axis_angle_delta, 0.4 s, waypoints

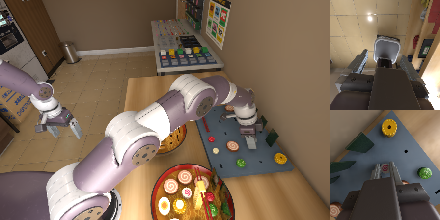R 385 -690 41, -14 -40 -91, -95 32 0, 27. L 341 77 78, 0 0 -100, 0 -100 0, 94. Base. Camera -52 -392 594, 74 10 -67, 10 -99 -3

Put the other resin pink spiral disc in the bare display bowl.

right position: -0.4 2.3 4.9; gripper: 0.0
left position: 0.0 0.0 0.0
base: 0.0 0.0 0.0
